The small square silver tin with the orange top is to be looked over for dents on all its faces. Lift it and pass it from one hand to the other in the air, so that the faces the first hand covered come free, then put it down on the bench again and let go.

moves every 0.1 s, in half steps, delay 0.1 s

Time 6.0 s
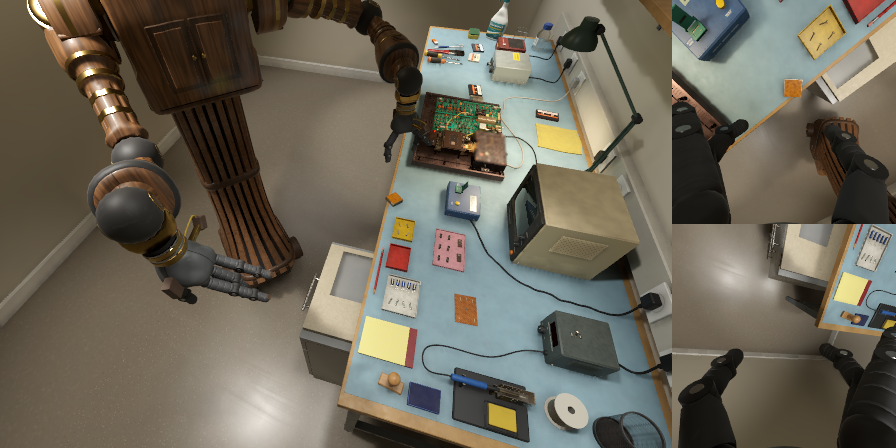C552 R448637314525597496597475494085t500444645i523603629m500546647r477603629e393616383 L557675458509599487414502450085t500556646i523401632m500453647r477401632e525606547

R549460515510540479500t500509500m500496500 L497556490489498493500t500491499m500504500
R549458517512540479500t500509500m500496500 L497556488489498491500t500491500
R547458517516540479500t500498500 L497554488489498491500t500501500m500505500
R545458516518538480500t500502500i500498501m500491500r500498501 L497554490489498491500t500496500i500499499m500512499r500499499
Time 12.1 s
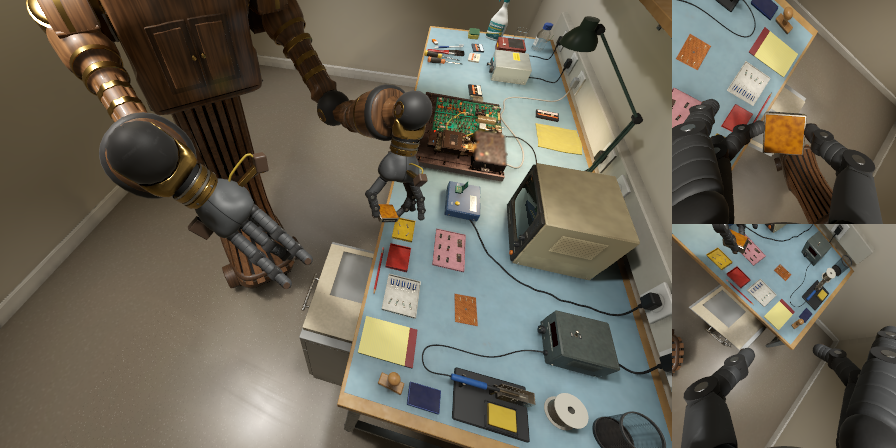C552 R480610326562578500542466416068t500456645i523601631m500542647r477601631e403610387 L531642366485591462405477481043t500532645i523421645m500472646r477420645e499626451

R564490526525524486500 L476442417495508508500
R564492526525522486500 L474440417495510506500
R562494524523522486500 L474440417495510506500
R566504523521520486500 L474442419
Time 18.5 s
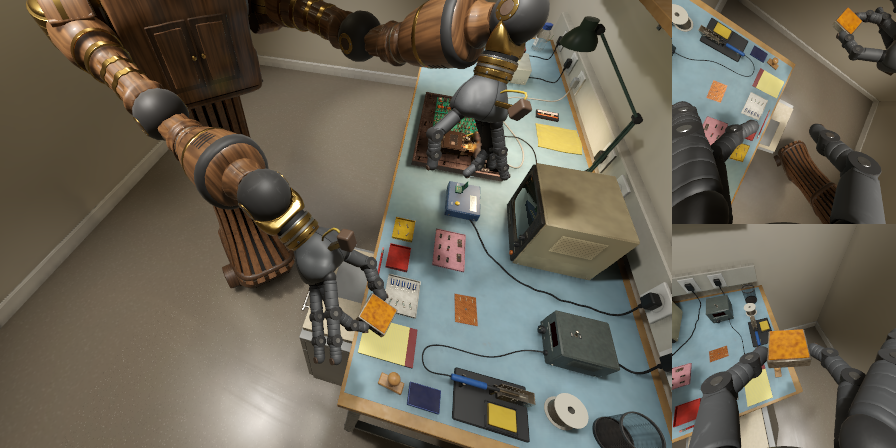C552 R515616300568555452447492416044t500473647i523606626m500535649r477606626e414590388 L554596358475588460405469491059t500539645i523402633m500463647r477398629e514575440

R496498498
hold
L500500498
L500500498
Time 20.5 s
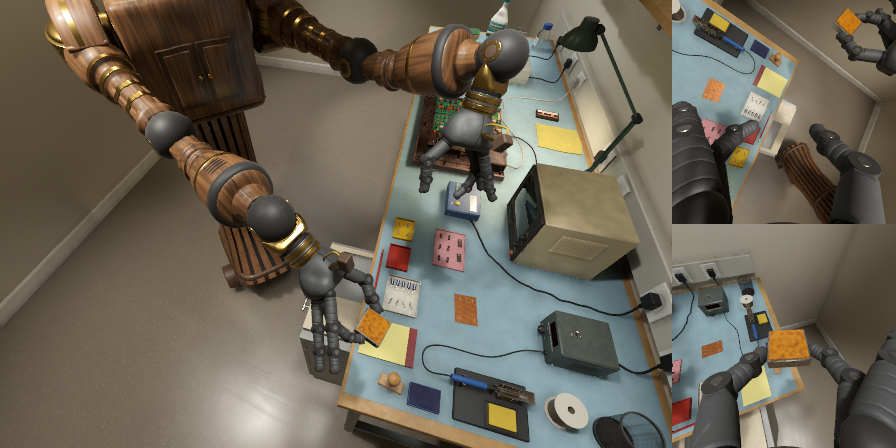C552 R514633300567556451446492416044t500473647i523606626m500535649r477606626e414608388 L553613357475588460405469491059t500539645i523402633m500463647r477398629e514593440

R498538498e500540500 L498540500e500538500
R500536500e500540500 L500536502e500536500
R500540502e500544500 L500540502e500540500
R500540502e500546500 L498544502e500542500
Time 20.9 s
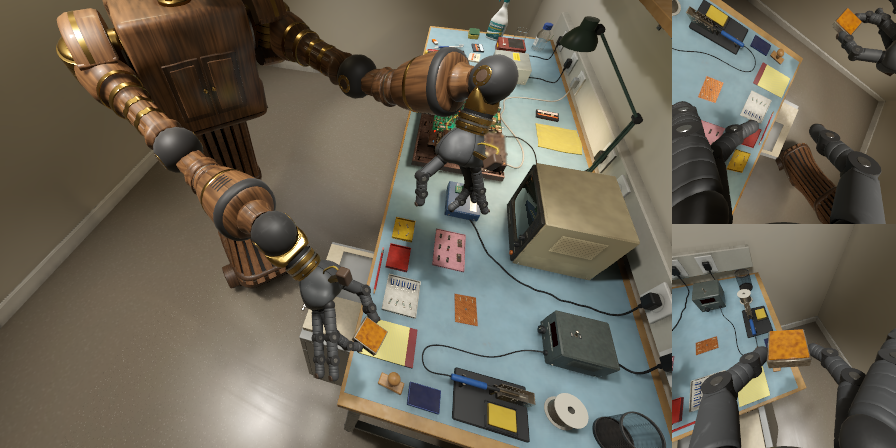C552 R514642299567556451446492416044t500473647i523606626m500535649r477606626e414614388 L553621356475588460405469491059t500539645i523402633m500463647r477398629e514599440

R500542504e500548502 L498544504e500548500
R500540502e500544500 L498540502e500542500
R496544500e498544500 L498542498e498538498
R496538496e498540498 L498538496e498532498
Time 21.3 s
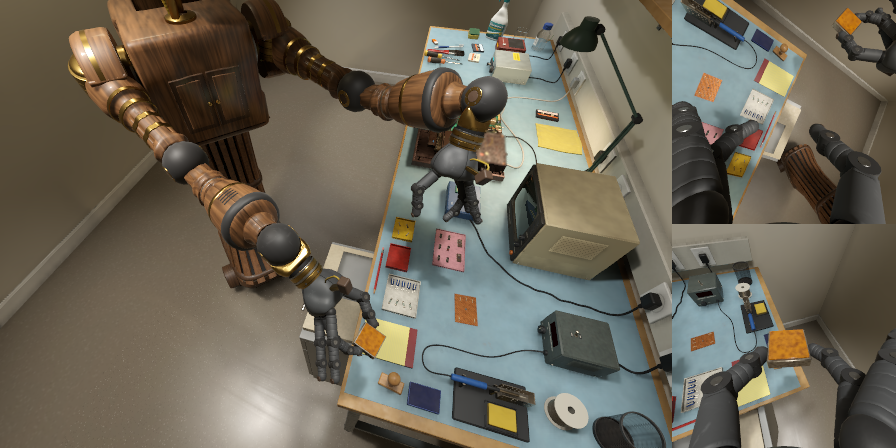C552 R515651300567556451446492416044t500473647i523606626m500535649r477606626e414624388 L553631357475588460405469491059t500539645i523402633m500463647r477398629e514609440

R498538498e498540498 L498540498e500536500
R498538500e500542500 L498540500e500540500
R500538502e500540500 L500536502e500540500
R500538502e500540500 L500538504e500542500
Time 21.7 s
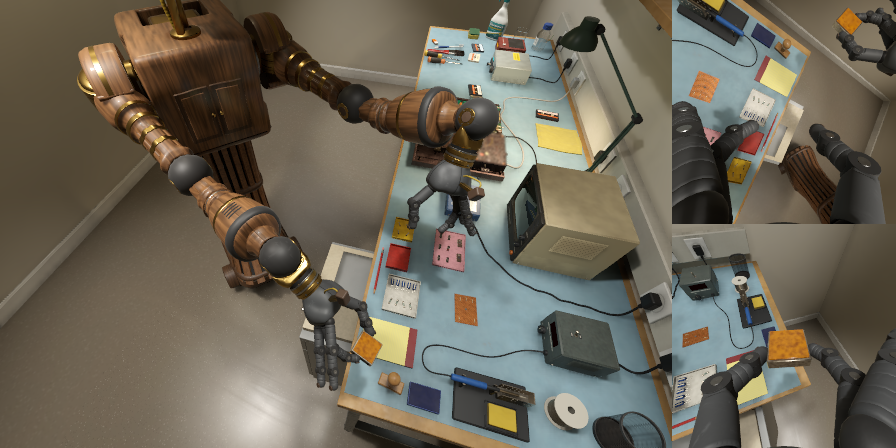C552 R514660299567556451446492416044t500473647i523606626m500535649r477606626e414633388 L553640356475588460405469491059t500539645i523402633m500463647r477398629e514618440

R500538502e500542500 L500540504e500542500
R502538502e502540500 L500540502e502540500
R502540502e500540500 L500540502e500542500
R500538502e500540500 L500538502e500540500
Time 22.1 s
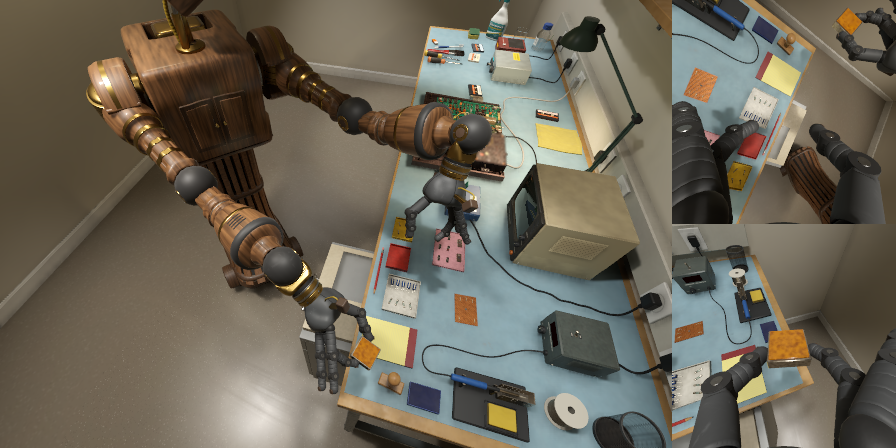C552 R514669299567556451446492416044t500473647i523606626m500535649r477606626e414642388 L553649357475588460405469491059t500539645i523402633m500463647r477398629e514627440

R498536502e500540500 L498534504e500536500
R498536502e500540500 L500538502e500538500
R502538500e500536500 L502540502500500500500e502538500
R504540500e502536500 L502540502e502540500
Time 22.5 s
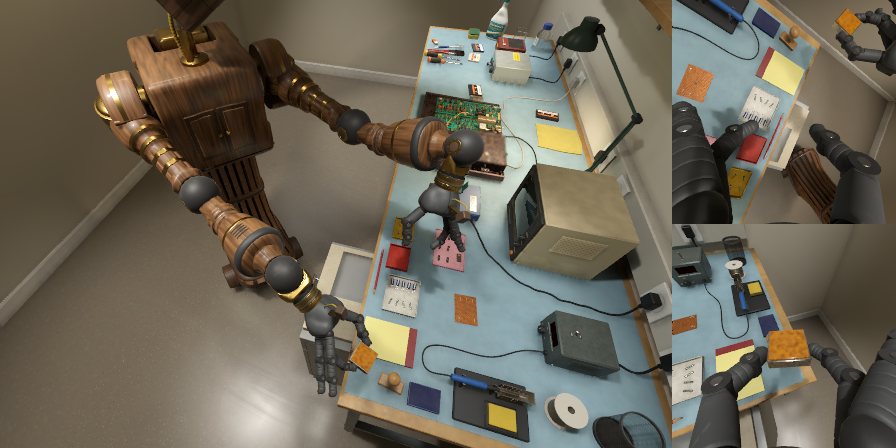C552 R514678300567556451446492416044t500473647i523606626m500535649r477606626e414651388 L553657357475588460405469491059t500539645i523402633m500463647r477398629e514636440

R502542502e500542500 L500542502e500542500
R500540502e500542500 L500538502e500540500
R498542502e500544500 L498540500e500542500
R498538500e500544500 L498540500e500540500
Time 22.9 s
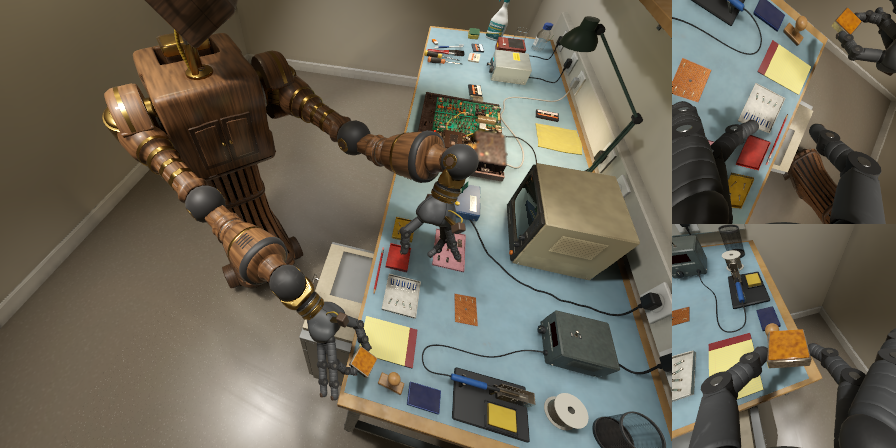C552 R515687300567556451446492416044t500473647i523606626m500535649r477606626e414660388 L553667357475588460405469491059t500539645i523402633m500463647r477398629e514645440

R498538500e498544500 L498540498e498540498
R498540500e498544500 L498542500e500542500
R498540500e500542500 L498538502e500540500
R498536500e500540500 L500536502e500538500
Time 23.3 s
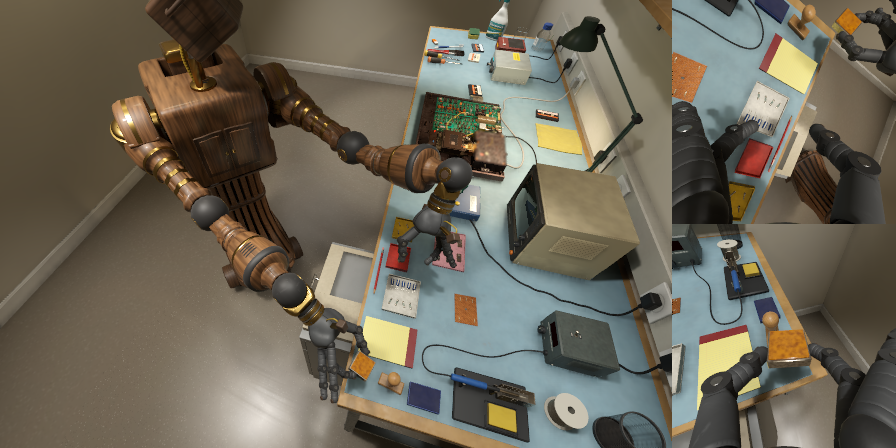C552 R514697300567556451446492416044t500473647i523606626m500535649r477606626e414669388 L553676357475588460405469491059t500539645i523402633m500463647r477398629e514654440

R500532500e500538500 L500534500e500534500
R500528500e500538500 L500528500e500530498
R500520504e500534502 L498520504e500528500
R498510504e500520500 L498510504
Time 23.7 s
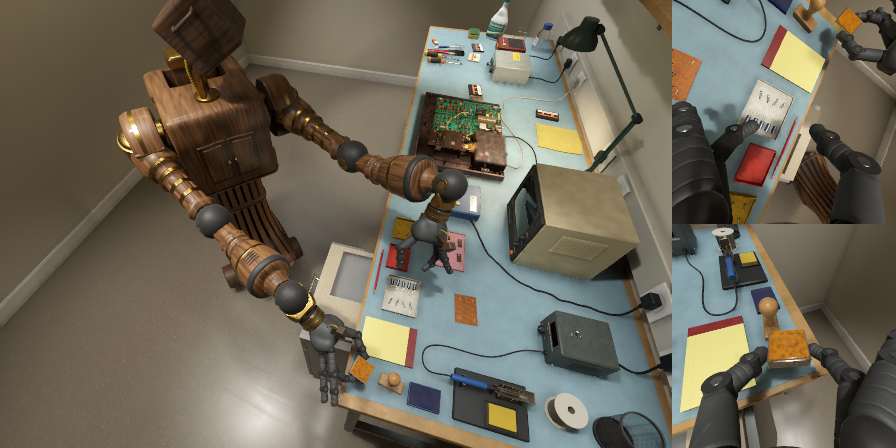C552 R515705300567556452446492416044t500473647i523606626m500535649r477606626e414680388 L554684357475588460405469491059t500539645i523402633m500463647r477398629e514663440

R496506500e498508498 L498506498
R496504496 L498504496
hold
hold
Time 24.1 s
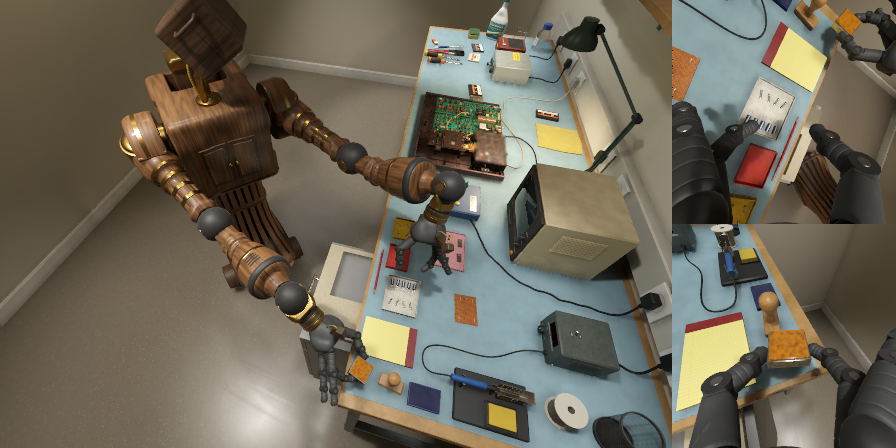C552 R514706300567556451446492416044t500473647i523606626m500535649r477606626e414681388 L553685357475588460405469491059t500539645i523402633m500463647r477398629e514663440

R500500502
R500500502
R500514502 L500500500
R500538502
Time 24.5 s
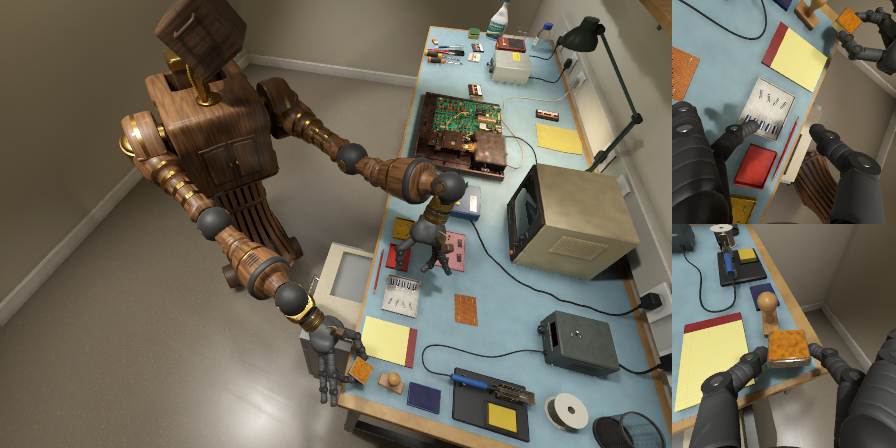C552 R514706299567556451446492416044t500473647i523606626m500535649r477606626e414680388 L553686357475588460405469491059t500539645i523402633m500463647r477398629e514664440

R500552504
R500548502
R502538502
R500522504 L500500502
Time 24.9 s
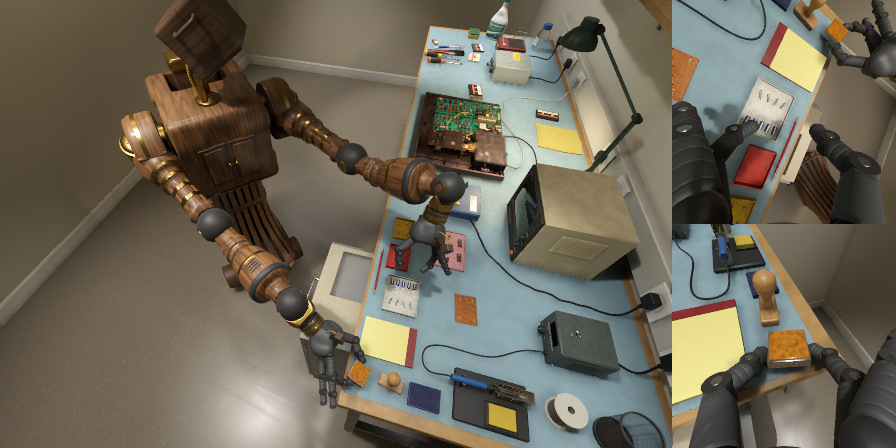C552 R514716300567556451446492416044t500473647i523606626m500535649r477606626e414682388 L553685357475588460405469491059t500539645i523402633m500463647r477398629e514664440

R500510504
R500506502
R500508500
hold
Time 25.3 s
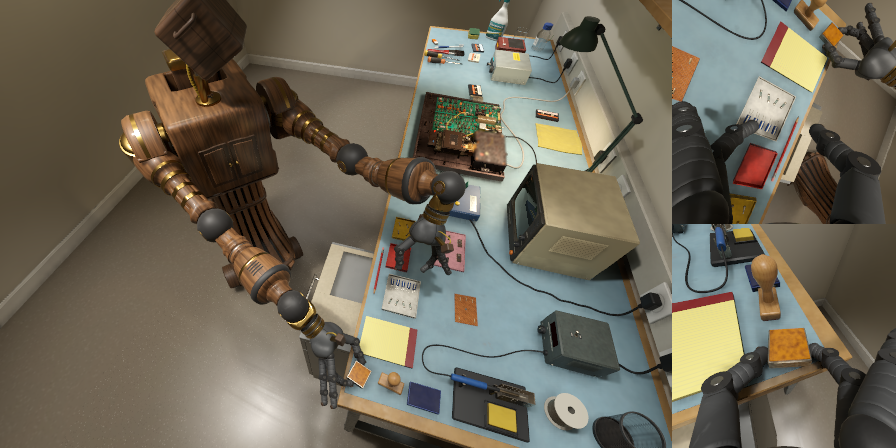C552 R514719300568555451446492416044t500474646i523606626m500536649r477606626e414682388 L553685357475588460405469491059t500539645i523402633m500463647r477398629e514664440

R498506498m500491499
hold
R498506500
L500500498
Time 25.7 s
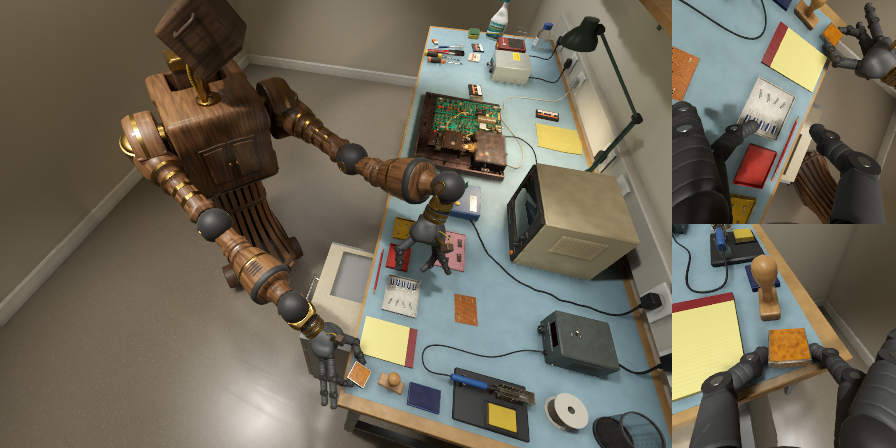C552 R514719300568555451446492416044t500474646i523606626m500536649r477606626e414682388 L553685357475588460405469491059t500539645i523402633m500463647r477398629e514664440

hold
hold
Rt500502500m500495500
R500506500t500501500m500499500
Rt500498500m500501500
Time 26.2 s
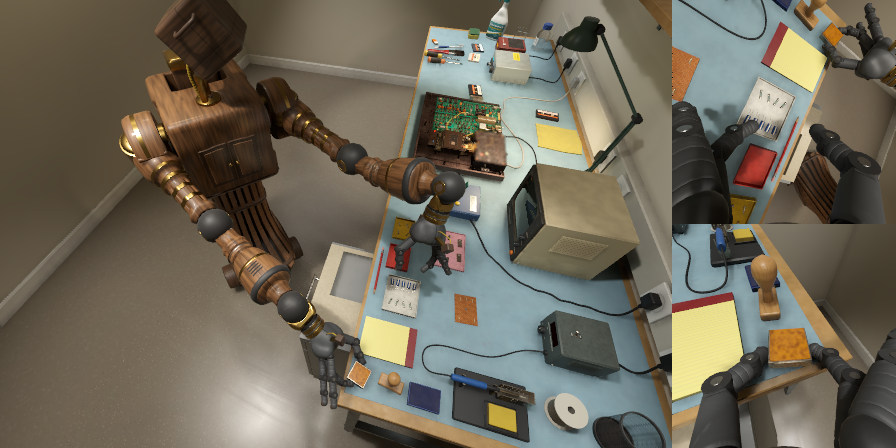C552 R514719300568555451446492416044t500474646i523606626m500536649r477606626e414683388 L553685357475588460405469491059t500539645i523402633m500463647r477398629e514664440

Rt500497500m500503500
Rt500495500m500504500
R500506502t500487499i500499501m500507498r500499501 L500500502
R500506504t500483499i500498502m500504498r500498502 L500498502
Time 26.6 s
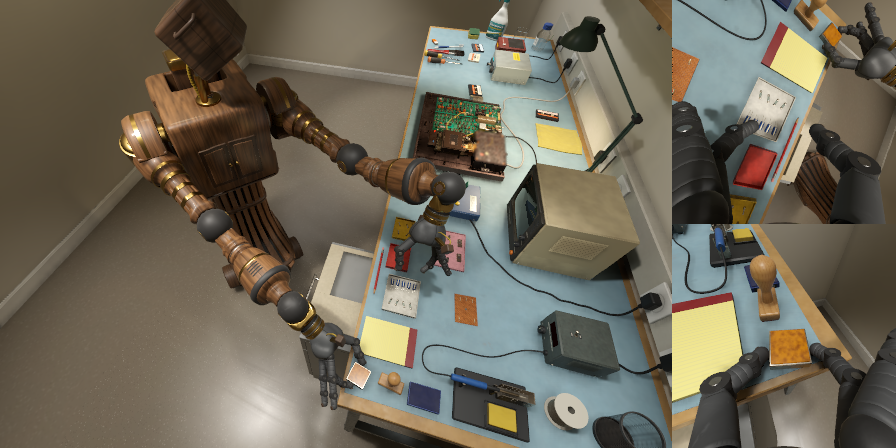C552 R514719300568555451446492416048t500473646i523606626m500539649r477606626e414682388 L553686357475588460405469491059t500539645i523402633m500463647r477398629e514664440

Rt500483499i500497503m500499498r500497503
Rt500486499m500495499
Rt500489499
R500506500i500499501r500499501
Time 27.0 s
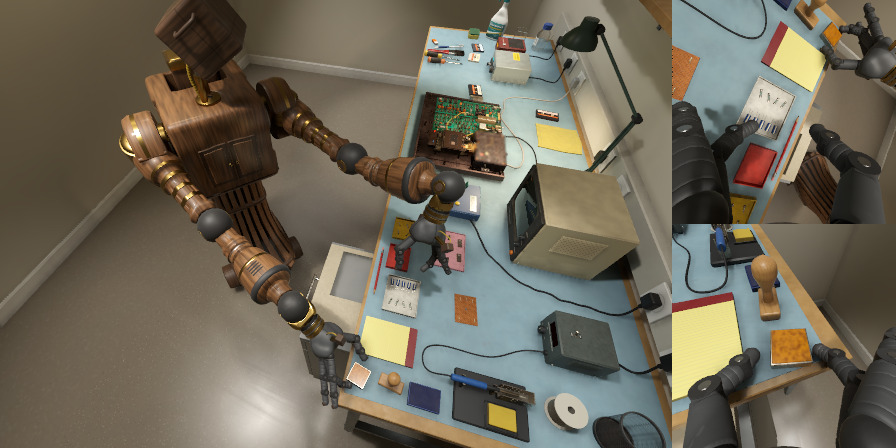C552 R514719300568555451446492416061t500462645i523604628m500540647r477604628e414682388 L553685357475588460405469491059t500539645i523402633m500463647r477398629e514664440

R500506502
hold
R503504506t500496500
R499492508t500497501
